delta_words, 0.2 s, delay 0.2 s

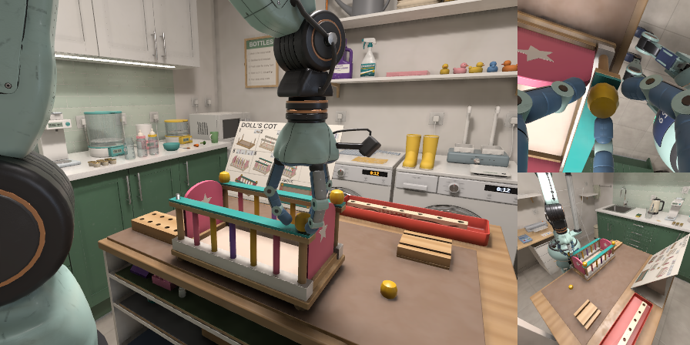R 68 182 435, 0 100 0, -71 0 -70, 36, tips 0 -26 146, 23 13 146, -22 13 147. Base. Camera 354, 0 24 97, 100 1 0

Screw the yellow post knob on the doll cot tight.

R ccw 46 open 1t500499500i500500500m499500500
